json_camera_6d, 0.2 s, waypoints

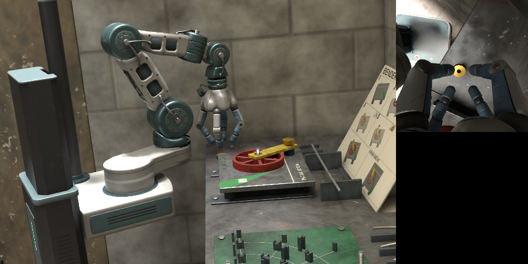R 73 19 1781, 9 96 27, 98 -3 -22, 46, tips 0 -32 157, 32 0 157, 0 32 157, -33 0 157. Base. Camera 572, -9 -96 -27
{"arm": {"position": [0.073, 0.019, 1.781], "rotation": [0.199, -0.285, 0.938, 0.976, -0.030, -0.216], "gripper": 0.046, "thumb": [0.000, -0.032, 0.157], "index": [0.032, 0.000, 0.157], "middle": [0.000, 0.032, 0.157], "ring": [-0.033, 0.000, 0.157]}, "base": [0.000, 0.000, 0.000]}

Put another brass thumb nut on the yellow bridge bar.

{"arm": {"position": [0.073, 0.028, 1.784], "rotation": [0.190, -0.282, 0.940, 0.977, -0.035, -0.209], "gripper": 0.046, "thumb": [0.000, -0.032, 0.157], "index": [0.032, 0.000, 0.157], "middle": [0.000, 0.032, 0.157], "ring": [-0.033, 0.000, 0.157]}, "base": [0.000, 0.000, 0.000]}
